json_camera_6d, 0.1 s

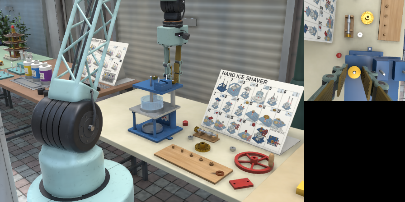R 98 -106 1500, 2 94 34, -76 24 -61, 39. Base. Camera 686, -3 -94 -35
{"arm": {"position": [0.098, -0.106, 1.500], "rotation": [0.653, 0.245, -0.717, -0.757, 0.242, -0.606], "gripper": 0.039}, "base": [0.000, 0.000, 0.000]}

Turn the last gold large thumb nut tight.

{"arm": {"position": [0.098, -0.106, 1.500], "rotation": [0.872, 0.147, -0.466, -0.488, 0.311, -0.815], "gripper": 0.039}, "base": [0.000, 0.000, 0.000]}
